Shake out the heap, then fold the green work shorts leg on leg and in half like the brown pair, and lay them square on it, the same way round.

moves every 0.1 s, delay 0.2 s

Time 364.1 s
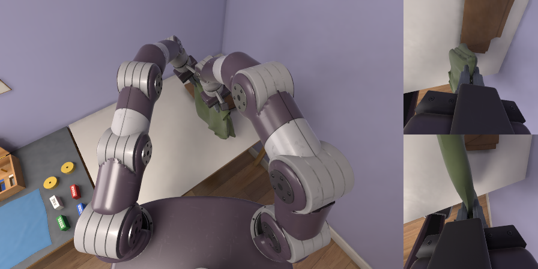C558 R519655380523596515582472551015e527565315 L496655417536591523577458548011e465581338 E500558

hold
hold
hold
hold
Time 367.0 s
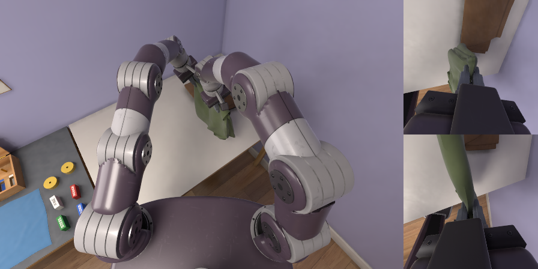C558 R519655380523596515582472551015e527565315 L496655417536591523577458548011e465581338 E500558

B520490500
B528485500
B535481500
B542478500
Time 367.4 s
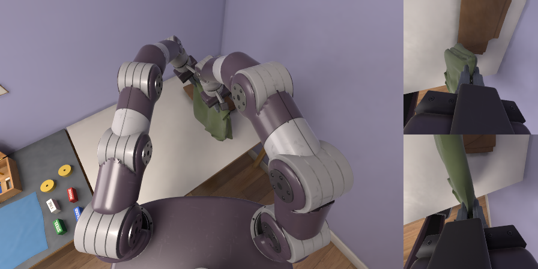C558 R519655381524596515581472551015e528565317 L496655418536591523577458548011e465581340 E500558

B547475499
B552473499
B556471500
B559469500
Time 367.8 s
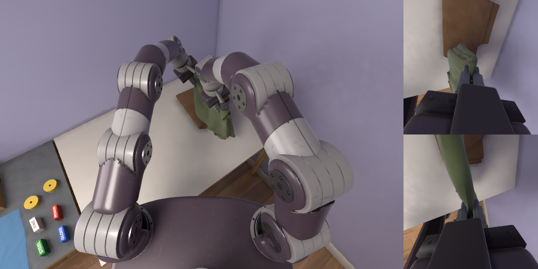C558 R519655381523596515582472551015e528565316 L496655417536591523577458548011e465581339 E500558

B560468500
B561468500
B560469500
B558470500
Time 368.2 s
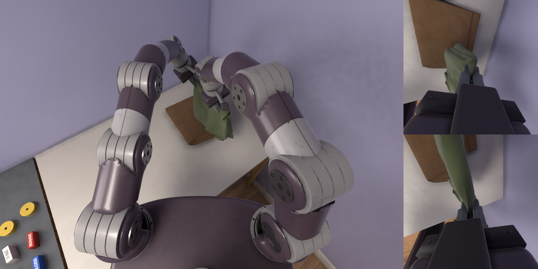C558 R519655380523596515582472551015e526565312 L496655417536591523577458548011e463581335 E500558

B555471499
B552473499
B546476500
B540479500
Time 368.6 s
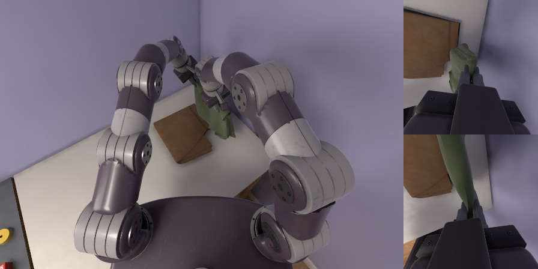C558 R519655380523596515582473551015e527565314 L496655416536591523577458548011e464580338 E500558

B534482500
B526486500
B519490500
B510495500
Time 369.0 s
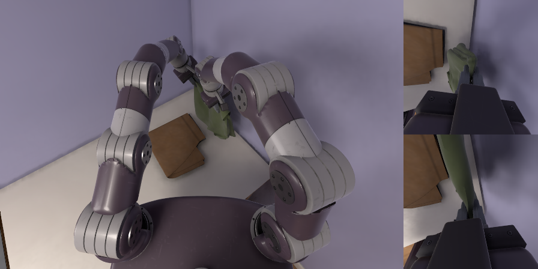C558 R519655379523596515582473551015e527564313 L495655416536591523577458548011e464580337 E500558

hold
hold
hold
hold
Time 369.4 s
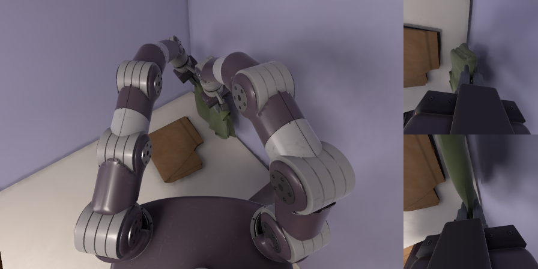C558 R519655380523596515582472551015e527564314 L496655416536591523577458548011e465580338 E500558

hold
hold
hold
hold
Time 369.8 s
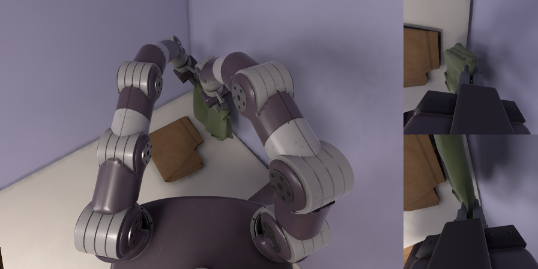C558 R519655380523596515582472551015e527565315 L496655417536591523577458548011e465581338 E500558

hold
hold
hold
hold
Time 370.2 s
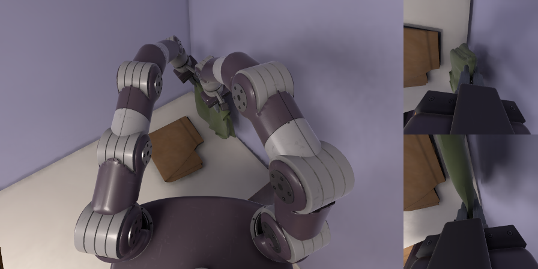C558 R519655380523596515582472551015e527565315 L496655417536591523577458548011e465581338 E500558

hold
hold
hold
hold
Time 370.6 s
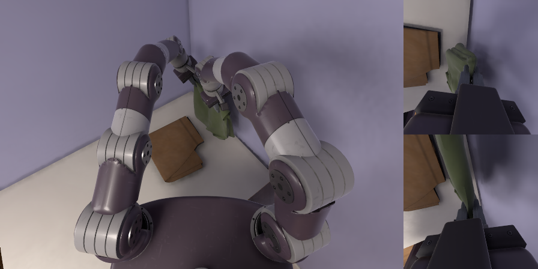C558 R519655380523596515582472551015e527565315 L496655417536591523577458548011e465581338 E500558

hold
hold
hold
hold
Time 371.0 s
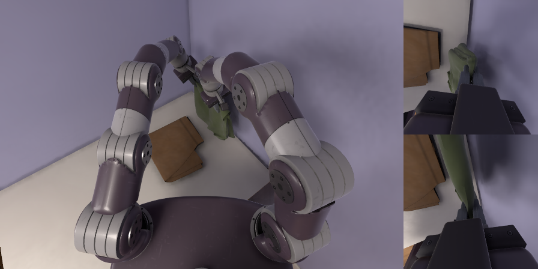C558 R519655380523596515582472551015e527565315 L496655417536591523577458548011e465581338 E500558

hold
hold
hold
hold
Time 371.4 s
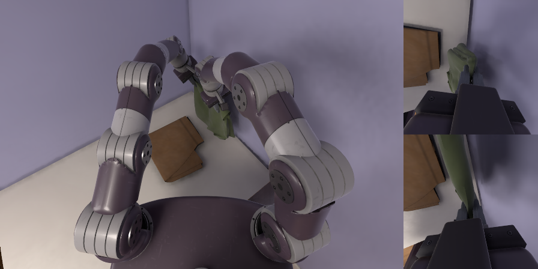C558 R519655380523596515582472551015e527565315 L496655417536591523577458548011e465581338 E500558

hold
hold
hold
hold
